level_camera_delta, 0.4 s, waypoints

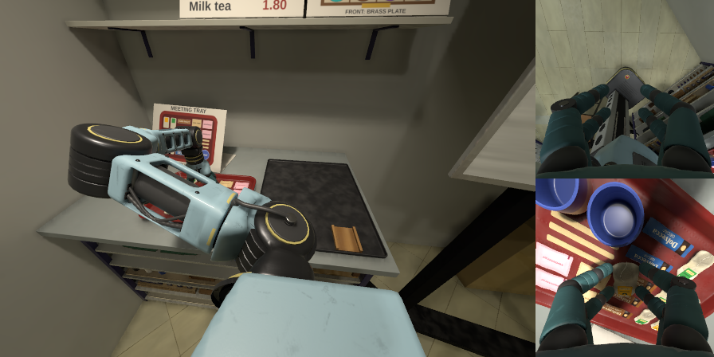R -246 454 531, 1 100 1, -92 1 -39, 33, tips 19 -23 131, 19 26 131, -19 23 131, -19 -23 130. L -246 244 -348, 0 100 -1, -63 0 78, 40, tips 19 28 131, 19 -28 131, -19 -28 131, -19 28 131. Base. Head -83 37. Camera 1314, 0 60 80, 100 0 0

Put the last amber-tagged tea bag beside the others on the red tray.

R380503469500539501497t500501500i500499500m500499500r500500500 L500500501500500500501t500500500i500500501m500500501r500500501 B500500500 E501500
